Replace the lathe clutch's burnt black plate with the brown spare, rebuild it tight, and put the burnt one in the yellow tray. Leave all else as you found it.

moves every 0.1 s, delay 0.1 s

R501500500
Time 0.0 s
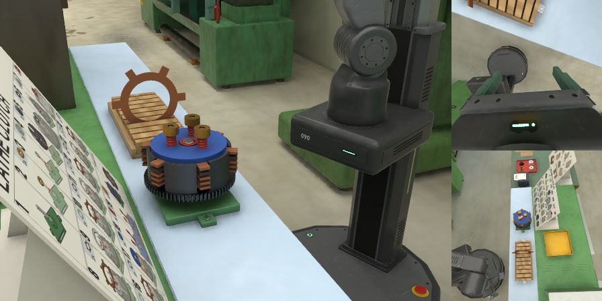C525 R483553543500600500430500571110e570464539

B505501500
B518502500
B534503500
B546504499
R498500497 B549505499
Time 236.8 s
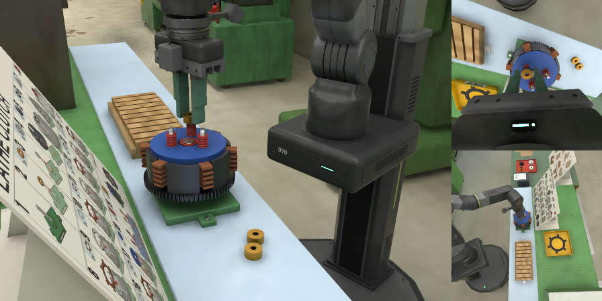C525 R489573429500600500568500427028e547470487

hold
R500500501500504500492
R500500501500525500500
R500500501500548500500
R500500501500558500500
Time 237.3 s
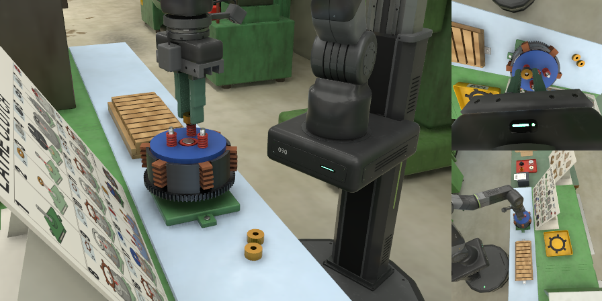C525 R489573429500600500557500418024e547470487

R500500501500560500500
R500500501500561500500
R500500501500561500500
R500500501500560500500
R500500501500560500500
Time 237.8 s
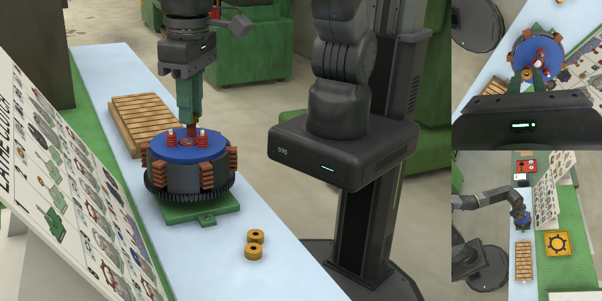C525 R489573429500600500462500407024e547470487

R500500501500561500500
R500500501500561500500
R500500501500560500500
R500500501500560500500
R500500501500561500500
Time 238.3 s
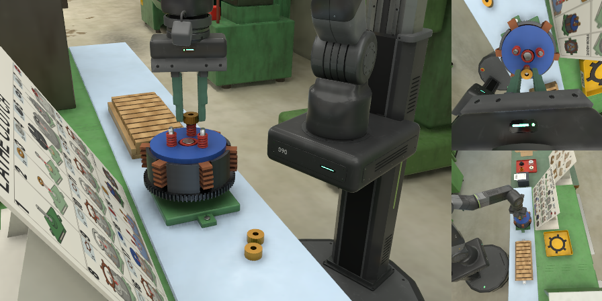C525 R489573429500600500400500505024e547470487

R500500501500561500500
R500500501500561500500
R500500501500560500500
R500500501500560500500
R500500501500561500500
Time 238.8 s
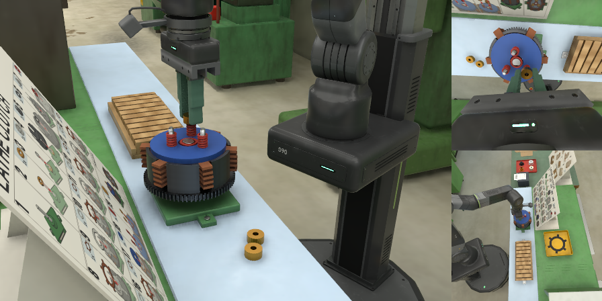C525 R489573429500600500461500592024e547470487

R500500501500561500500
R500500501500560500500
R500500501500560500500
R500500501500561500500
R500500501500561500500
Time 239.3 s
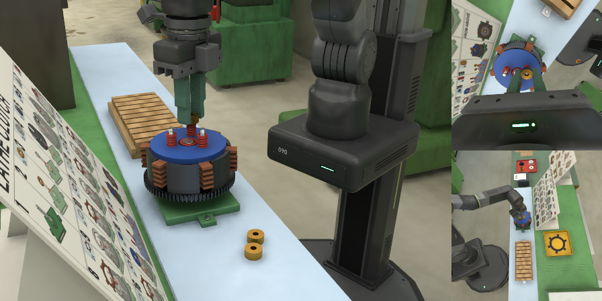C525 R489573429500600500566500575024e547470487

R500500501500560500500
R500500501500560500500
R500500501500556500510
R500500501500536500508
R500500501500514500500
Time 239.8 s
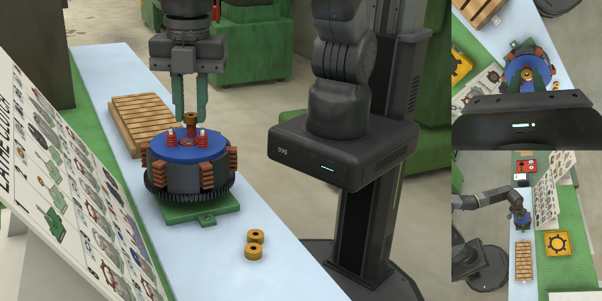C525 R489573429500600500597500476024e547470487

hold
hold
hold
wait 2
R501499501500475500500
R501499501500450500500
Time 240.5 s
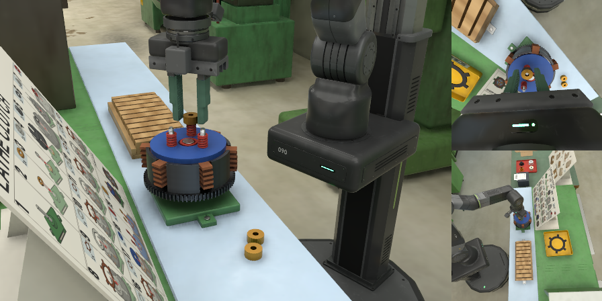C525 R488573429500600500593500464032e546471487

R500499501500440500500
R500499501500440500500
R500499501500440500500
R501499501500439500500
R501499501500439500500
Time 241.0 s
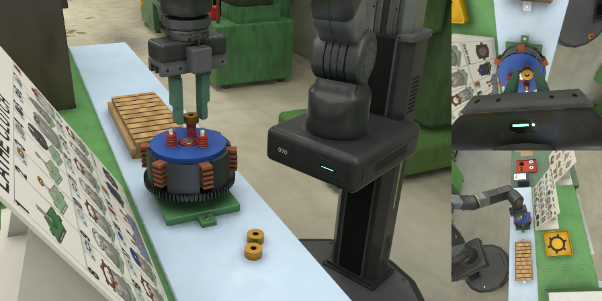C525 R488573429500600500579500561032e546471487

R501500501500440500500
R501500501500440500500
R500499501500439500500
R500499500500439500500
R501499500500440500500
